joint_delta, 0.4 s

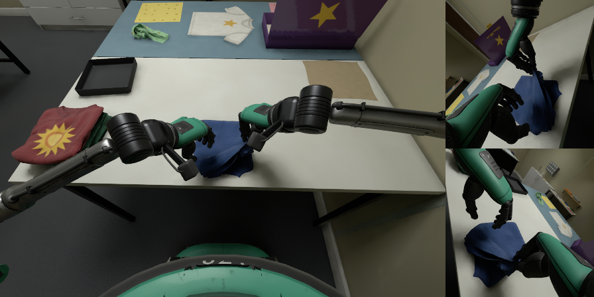R joints 78 57 -92 128 44 -54 47, 420 -70 880, 3 1 -100, 80 59 3, 0, tips 14 41 125, 22 53 126, 3 50 126, -12 47 122, -28 49 109. L joints 28 50 -48 135 30 -65 30, 387 58 872, 9 -7 -99, -79 60 -11, 39, tips 14 -20 124, 22 -74 126, 3 -74 126, -12 -72 122, -28 -74 109. Torso joints 259. Base. Head 0 51. Camera 121 0 1298, 54 0 -84, 0 -100 0

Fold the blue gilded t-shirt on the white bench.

Rt505534483i497478490m501491495r500500500l500500500 L441519490511428562522499t501499501i499500500m500499500r500498500l500498500 B500500500 E500500
